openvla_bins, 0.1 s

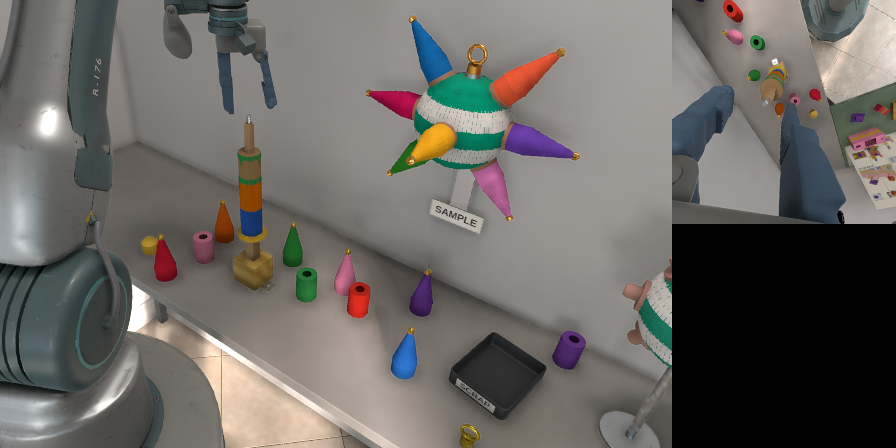R -189 -220 952, -6 81 58, -96 10 -25, 59. Base. Camera 799, 7 -82 -57

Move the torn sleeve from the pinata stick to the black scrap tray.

127 136 135 128 128 128 169 128 128 128
